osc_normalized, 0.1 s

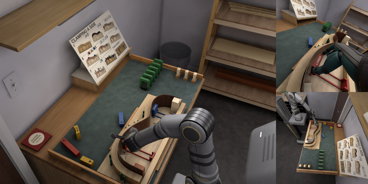R 444 -146 119, 42 0 -91, 2 -100 0, 32, tips 12 8 105, 13 66 105, 5 38 53. Base. Camera 90 465 1105, 31 -65 -69, -90 -44 1

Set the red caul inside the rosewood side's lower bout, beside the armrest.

[-0.002, -0.001, -0.022, 0.000, 0.000, 0.000, 0.59, 0.000, 0.000, 0.000, 0.000, 0.000, 0.000, 0.000, 0.000, 0.000, 0.000, 0.000, 0.000]
